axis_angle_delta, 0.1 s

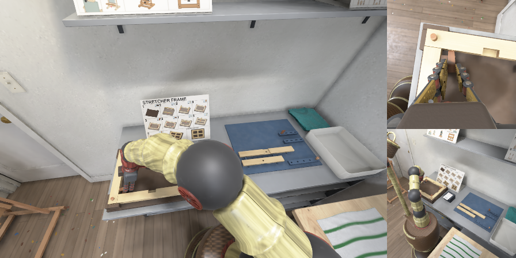R 335 518 870, -12 33 -94, 94 33 0, 19. Base. Camera 53 196 1615, 66 -1 -75, -1 -100 0

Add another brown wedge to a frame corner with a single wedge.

position: -0.2 0.5 -0.1; rotation: 0.99 0.13 0.00 0.1; gripper: 0.0
base: 0.0 0.0 0.0
